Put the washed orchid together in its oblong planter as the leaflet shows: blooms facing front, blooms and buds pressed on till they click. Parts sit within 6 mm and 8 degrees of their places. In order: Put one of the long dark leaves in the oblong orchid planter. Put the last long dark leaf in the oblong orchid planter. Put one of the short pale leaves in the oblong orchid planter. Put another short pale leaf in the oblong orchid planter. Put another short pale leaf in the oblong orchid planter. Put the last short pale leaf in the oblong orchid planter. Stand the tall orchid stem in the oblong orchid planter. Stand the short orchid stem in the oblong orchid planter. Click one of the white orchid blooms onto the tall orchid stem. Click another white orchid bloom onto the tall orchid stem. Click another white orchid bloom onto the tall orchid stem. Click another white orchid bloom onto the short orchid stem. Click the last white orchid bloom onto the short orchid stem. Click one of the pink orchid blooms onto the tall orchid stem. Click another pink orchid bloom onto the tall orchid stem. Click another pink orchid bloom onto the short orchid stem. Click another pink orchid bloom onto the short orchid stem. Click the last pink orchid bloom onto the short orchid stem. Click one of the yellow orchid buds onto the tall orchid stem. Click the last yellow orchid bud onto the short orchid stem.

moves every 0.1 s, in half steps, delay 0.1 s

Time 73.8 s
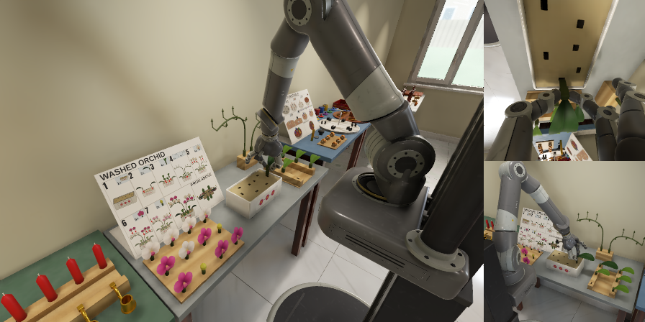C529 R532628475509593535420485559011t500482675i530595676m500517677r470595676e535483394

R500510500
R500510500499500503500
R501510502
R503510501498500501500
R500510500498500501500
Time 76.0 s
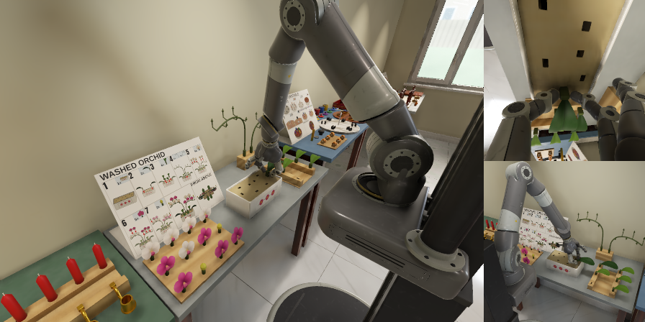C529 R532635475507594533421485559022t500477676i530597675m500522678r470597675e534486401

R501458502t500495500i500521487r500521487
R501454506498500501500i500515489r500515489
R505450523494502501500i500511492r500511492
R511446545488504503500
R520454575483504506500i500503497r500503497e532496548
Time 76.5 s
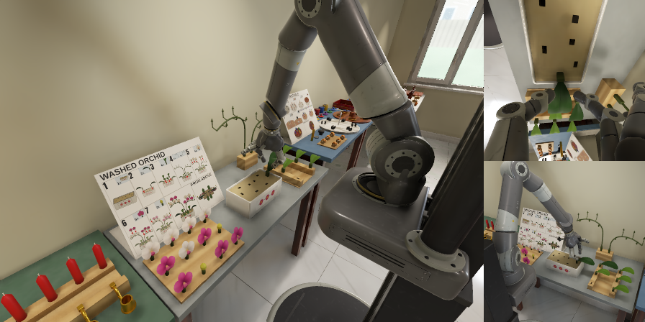C529 R533623478506595530421486560034t500470676i530622659m500527678r470622659e541480396

R528464600480500510500e514518569
R532488614478498514500e497542591
R534512620479498515500e488566606
R528544612482498516500i500501500r500501500e499578618
R520568591484498519500e522580620
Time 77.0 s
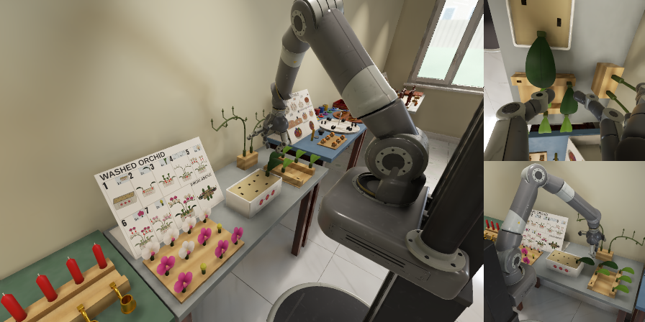C529 R540619506496599511422490562034t500470676i530624657m500527678r470624657e543488417

R508576556487500517500e532566598
R497572525492502514500
R490554506496502509500
R492534498499502505500
R495516499500502504500
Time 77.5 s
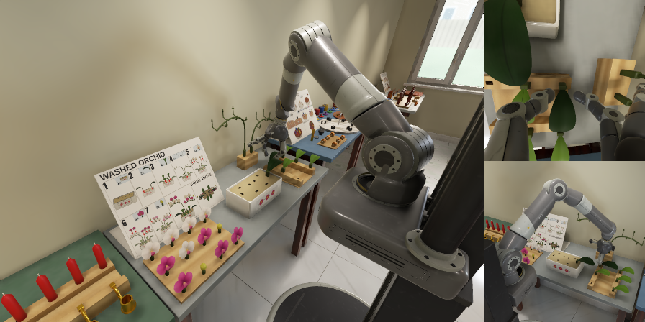C529 R540637516485599501424488564034t500470676i530625657m500527678r470625657e548504439

hold
hold
R499500498
hold
hold
R500512500t500503500m500497500
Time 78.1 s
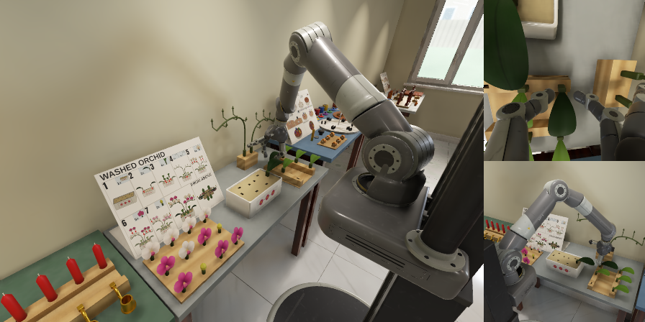C529 R540638516483599501424486564034t500470676i530625657m500527678r470625657e549505440

R502524499t500505500m500495500
R502532499
R502532499t500504500m500495500
R500526500500500500500t500504500m500495500
R500520500t500504500m500495500
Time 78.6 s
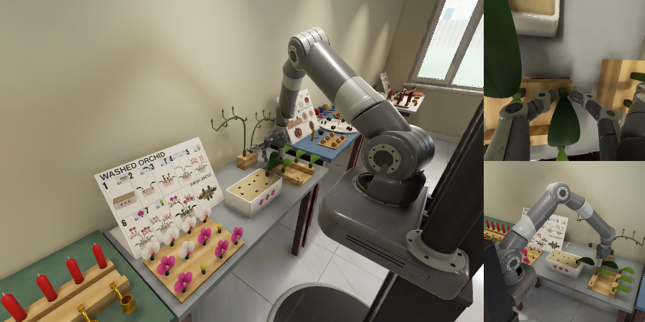C529 R540645516483599501424486564023t500475676i530625657m500522678r470626656e549508443

Rt500504500m500495500
Rt500504500m500495500
Rt500504500m500499500
Rt500510496i500498502m500484493r500498502
Rt500520491i500495505m500468483r500494505
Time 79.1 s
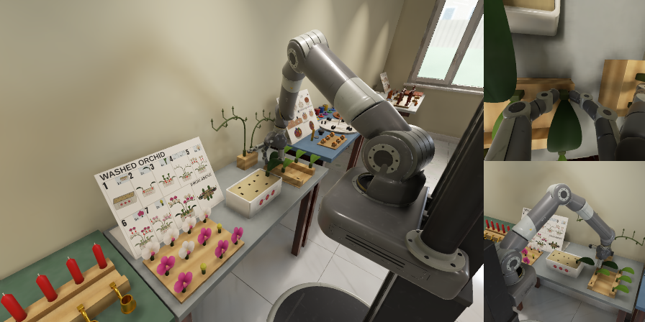C529 R540646516484599501424487564015t500479676i530625657m500518679r470625657e548510444

Rt500528485i500492507m500456473r500492507
R500498500i500492507m500458474r500492506
R500484500t500528486i500492506m500457474r500492506
R500468500i500492506r500492506
R499456498i500493505r500492505
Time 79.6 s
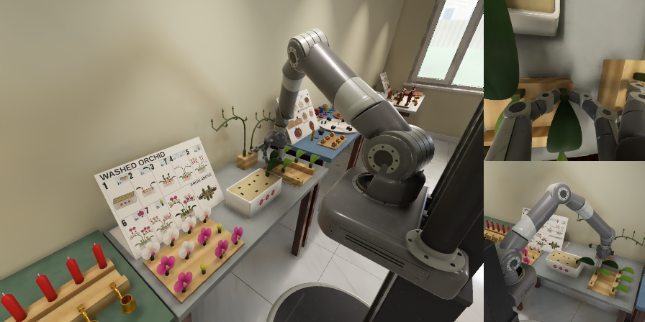C529 R540644516484599501424487564011t500482675i530614666m500516677r470614666e548509443

R499452498497504499500i500493505r500492505
R496456500497512499500i500496503r500493504
R491466501499520498500r500492504
R482464494496536498500i500500499r500493504
R476458487495554496500r500494503e458486458
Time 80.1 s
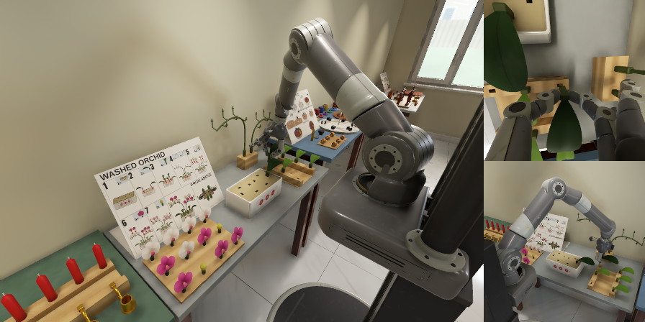C529 R539633516484599502433488573011t500482675i530607671m500516677r470602673e548503438

R471458476496562498500r500495502e450484446
R466464464497566499500
R469472453499568498500r500497501
R468478444499568498500
R467484438499568498500
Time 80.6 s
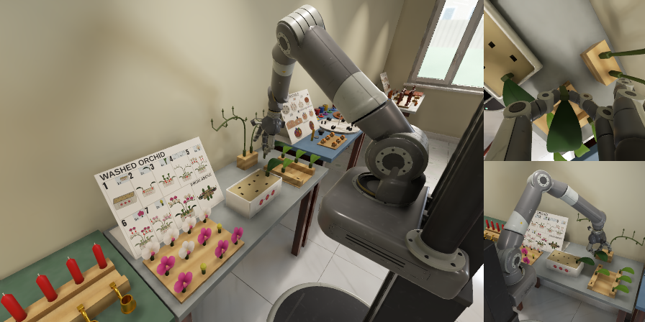C529 R531623506489599508489491599011t500482675i530602674m500516677r470595676e536498422

R469488434499568498500
R468492433499568498500e446506411
R469492430501568497500
R467496427501568497500
R467498427499568498500
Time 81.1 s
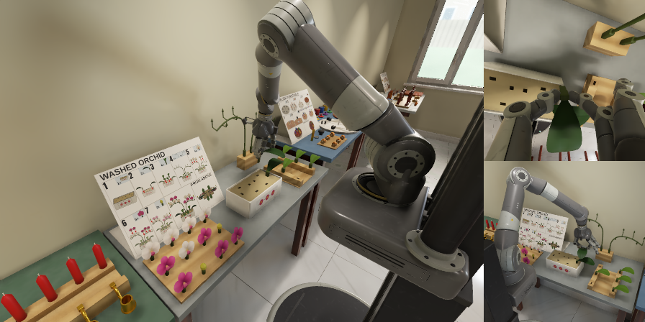C529 R522620488497599513552490585011t500482675i530602674m500516677r470595676e522497398

R470500427498568497500
R470502427498568497500
R470504427499568498500e460550412
R470504427499568498500
R471506429498566497500
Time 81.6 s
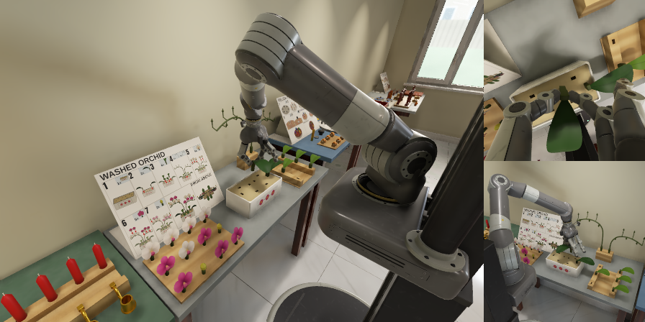C529 R514620467507599512593490534011t500482675i530602674m500516677r470595676e511506373

R472506431496568498500
R474508434497568499500
R474510438497568499500
R477510444497566499500
R480512451497560499500
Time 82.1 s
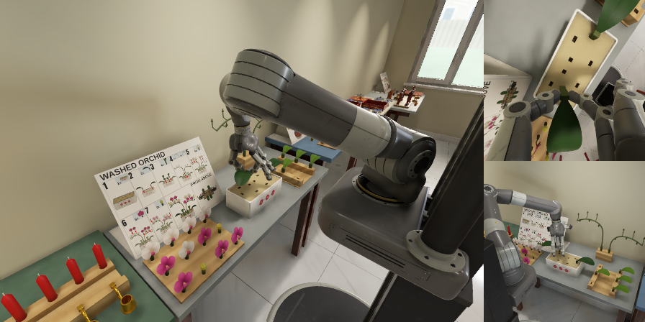C529 R506621448513599504595489470011t500482675i530602674m500516677r470595676e505520354

R484514463497550499500
R489516474496540500500
R495518484497526499500
R499518494497512499500
R500512496
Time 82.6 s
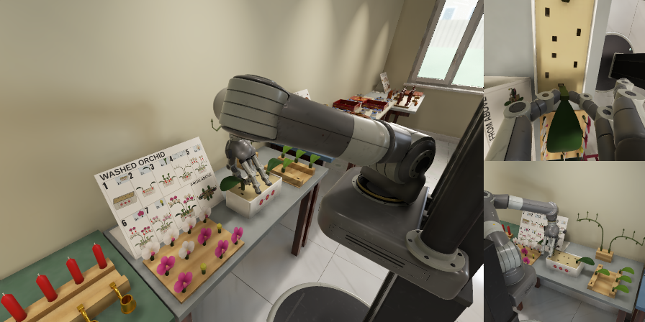C529 R503625440514599498576488437011t500482675i530602674m500516677r470595676e503528348

Re498508497
hold
hold
hold
hold
hold
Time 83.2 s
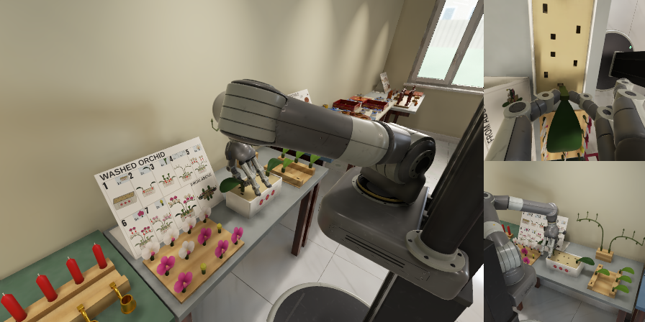C529 R503626440514599497576487437011t500482675i530602674m500516677r470595676e503530348

hold
R499504503
R499508505
R498510504
R498510504
R499510503
R500510500
